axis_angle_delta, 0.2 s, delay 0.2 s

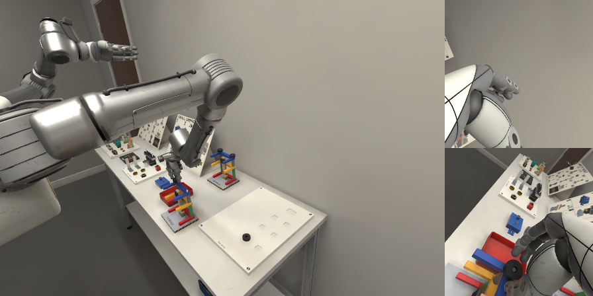R 556 -13 167, 0 0 -100, 38 92 0, 37, tips 14 24 134, 26 77 135, 7 77 135, -11 44 71. L 582 134 694, 66 -75 -11, -74 -67 12, 104, tips 9 10 133, 25 -112 135, 6 -113 135, -11 -113 131. Base. Camera 8 -705 684, 72 55 -42, 57 -81 -9

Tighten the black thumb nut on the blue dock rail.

right position: 0.0 0.0 0.0; gripper: 2.7; thumb: 0.1 0.4 0.0; index: 0.0 -0.5 0.0; middle: 0.0 -0.7 0.0; ring: 0.0 0.0 0.0
left position: 0.0 0.0 0.0
